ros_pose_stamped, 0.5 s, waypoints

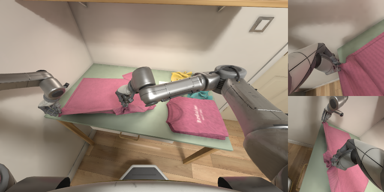R 466 104 934, -6 0 -100, 53 85 -3, 0, tips 18 45 134, 26 55 136, 5 53 135, -11 51 132. L 483 558 830, -10 0 -100, 0 -100 0, 0, tips 17 -41 135, 26 -54 136, 9 -55 136, -11 -51 132. Base. Head 0 49. Camera 133 3 1387, 66 0 -75, 0 -100 0
right_pose: {position: {x: 0.4655, y: 0.1042, z: 0.9338}, orientation: {x: -0.274, y: -0.961, z: 0.009, w: 0.027}}
right_gripper: {position: 0.0000}
right_thumb: {thumb_x: 0.0176, thumb_y: 0.0450, thumb_z: 0.1342}
right_index: {index_x: 0.0259, index_y: 0.0554, index_z: 0.1361}
right_middle: {middle_x: 0.0051, middle_y: 0.0526, middle_z: 0.1348}
right_ring: {ring_x: -0.0111, ring_y: 0.0507, ring_z: 0.1315}
left_pose: {position: {x: 0.4829, y: 0.5584, z: 0.8303}, orientation: {x: -0.999, y: -0.001, z: 0.050, w: 0.000}}
left_gripper: {position: 0.0000}
left_thumb: {thumb_x: 0.0168, thumb_y: -0.0406, thumb_z: 0.1354}
left_index: {index_x: 0.0256, index_y: -0.0544, index_z: 0.1358}
left_middle: {middle_x: 0.0091, middle_y: -0.0550, middle_z: 0.1364}
left_ring: {ring_x: -0.0111, ring_y: -0.0514, ring_z: 0.1315}
base: {forward: 0.0000, left: 0.0000, turn_left: 0.000}
head: {pan: 0.000, tilt: 0.852}

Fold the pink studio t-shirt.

right_pose: {position: {x: 0.4555, y: 0.1042, z: 0.9278}, orientation: {x: -0.274, y: -0.961, z: 0.010, w: 0.028}}
right_gripper: {position: 0.0008}
right_thumb: {thumb_x: 0.0216, thumb_y: 0.0789, thumb_z: 0.1163}
right_index: {index_x: 0.0194, index_y: 0.0331, index_z: 0.1254}
right_middle: {middle_x: 0.0055, middle_y: 0.0441, middle_z: 0.1295}
right_ring: {ring_x: -0.0111, ring_y: 0.0509, ring_z: 0.1316}
left_pose: {position: {x: 0.4769, y: 0.5584, z: 0.8263}, orientation: {x: -0.999, y: -0.001, z: 0.049, w: 0.000}}
left_thumb: {thumb_x: 0.0223, thumb_y: -0.0801, thumb_z: 0.1160}
left_index: {index_x: 0.0190, index_y: -0.0336, index_z: 0.1259}
left_middle: {middle_x: 0.0056, middle_y: -0.0420, middle_z: 0.1295}
left_ring: {ring_x: -0.0111, ring_y: -0.0513, ring_z: 0.1315}
base: {forward: -0.0009, left: 0.0000, turn_left: 0.000}
head: {pan: -0.003, tilt: 0.851}
